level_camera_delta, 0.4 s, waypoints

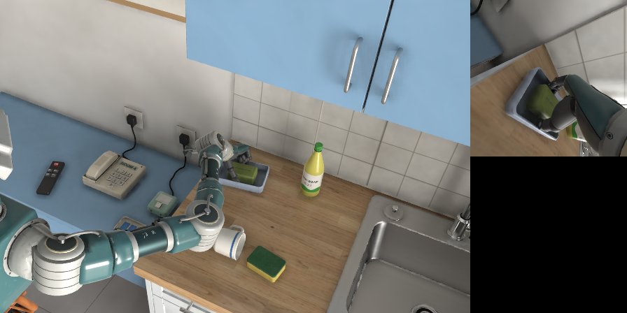R 66 1156 1165, 41 90 -12, 29 0 96, 65, tips 16 7 124, 25 87 126, 7 87 125, -10 41 57, -22 41 53. Camera 2096, 3 68 73, 100 -4 0

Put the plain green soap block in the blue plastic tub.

R500490500500499500512t499496500i499507499m499510499r500499506l501498505
